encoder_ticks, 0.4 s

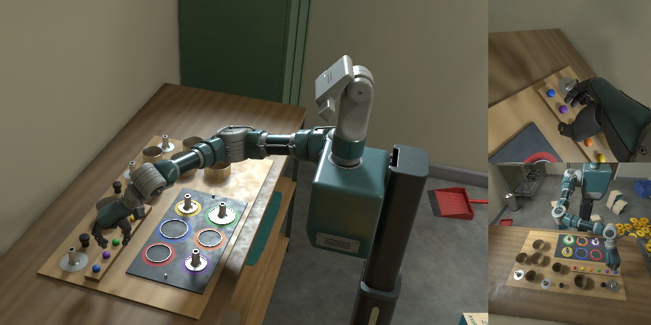R joints 75 10 -77 79 -133 71 -131, 622 136 94, -1 1 -100, 93 36 -1, 38, tips 15 20 125, 24 73 125, 6 73 125, -10 40 66, -22 39 59. Torso joints 693. Base. Camera 20 1081 1135, 21 -79 -58, -96 -28 4
2898,2156,1168,2951,531,2859,558,38,15,20,125,24,73,125,6,73,125,-10,40,66,-22,39,59,693,0,0,2048

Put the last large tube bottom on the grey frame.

2958,1996,1132,2588,599,2741,466,38,15,21,125,24,73,125,6,73,125,-10,40,66,-21,39,58,693,0,0,2048
